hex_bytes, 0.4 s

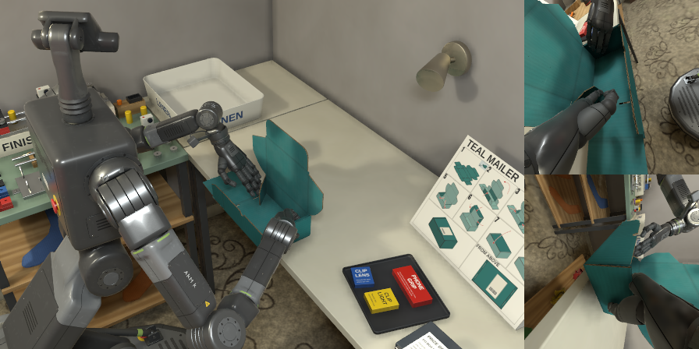R 71 1111 1188, 60 71 37, -53 0 85, 3, tips 13 54 121, 21 72 125, 4 72 125, -13 72 121, -27 72 109. L -131 1099 1426, -19 98 12, -83 -22 51, 43, tips 55 -91 68, 29 -145 95, 4 -152 103, -18 -145 97, -38 -123 85. Base. Camera 1894, -1 60 80, 100 2 0

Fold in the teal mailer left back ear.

8007FC802800800800FFF80080080080080080080080080080080080080080080091E69273C6E68AE5458C48008008008008008007FD7F98087FC7EB7F4800800800800800800
